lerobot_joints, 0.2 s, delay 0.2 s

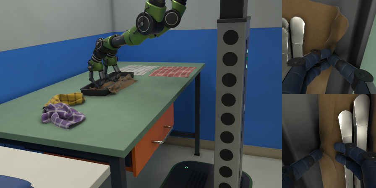R joints -18 21 57 -13 -46 -156, 591 -64 823, -12 0 -99, -99 -2 12, 20, tips 0 -20 144, 12 17 146, -12 18 146. L joints -17 18 60 -20 -43 -147, 600 89 823, -3 -1 -100, 99 10 -3, 0, tips 0 7 146, 12 -5 147, -12 -4 147. Torso joints 762. Base. Camera -269 1350 1204, 41 -87 -28, -91 -42 -5
{"right_j1.pos": -18.4, "right_j2.pos": 20.6, "right_j3.pos": 56.5, "right_j4.pos": -12.6, "right_j5.pos": -46.0, "right_j6.pos": -156.3, "right_grip.pos": 16, "right_thumb_x.pos": 0.0, "right_thumb_y.pos": -19.6, "right_thumb_z.pos": 144.5, "right_index_x.pos": 11.5, "right_index_y.pos": 16.6, "right_index_z.pos": 146.1, "right_middle_x.pos": -11.5, "right_middle_y.pos": 17.6, "right_middle_z.pos": 146.4, "left_j1.pos": -16.7, "left_j2.pos": 17.7, "left_j3.pos": 59.9, "left_j4.pos": -19.8, "left_j5.pos": -43.1, "left_j6.pos": -147.2, "left_grip.pos": 0, "left_thumb_x.pos": 0.0, "left_thumb_y.pos": 6.6, "left_thumb_z.pos": 146.4, "left_index_x.pos": 11.5, "left_index_y.pos": -4.5, "left_index_z.pos": 147.1, "left_middle_x.pos": -11.5, "left_middle_y.pos": -3.8, "left_middle_z.pos": 147.2, "t1.pos": 762.4, "forward.pos": 0.0, "left.pos": 0.0, "turn_left.pos": 0.0}

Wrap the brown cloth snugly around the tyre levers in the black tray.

{"right_j1.pos": -18.4, "right_j2.pos": 21.0, "right_j3.pos": 55.2, "right_j4.pos": -13.5, "right_j5.pos": -44.5, "right_j6.pos": -155.6, "right_grip.pos": 26, "right_thumb_x.pos": 0.0, "right_thumb_y.pos": -29.8, "right_thumb_z.pos": 147.1, "right_index_x.pos": 11.5, "right_index_y.pos": 21.2, "right_index_z.pos": 147.0, "right_middle_x.pos": -11.5, "right_middle_y.pos": 18.1, "right_middle_z.pos": 146.9, "left_j1.pos": -16.7, "left_j2.pos": 17.9, "left_j3.pos": 59.6, "left_j4.pos": -19.8, "left_j5.pos": -43.0, "left_j6.pos": -147.2, "left_grip.pos": 0, "left_thumb_x.pos": 0.0, "left_thumb_y.pos": -11.7, "left_thumb_z.pos": 137.0, "left_index_x.pos": 11.5, "left_index_y.pos": 8.7, "left_index_z.pos": 140.7, "left_middle_x.pos": -11.5, "left_middle_y.pos": 10.0, "left_middle_z.pos": 140.6, "t1.pos": 762.0, "forward.pos": 0.1, "left.pos": 0.0, "turn_left.pos": 0.0}
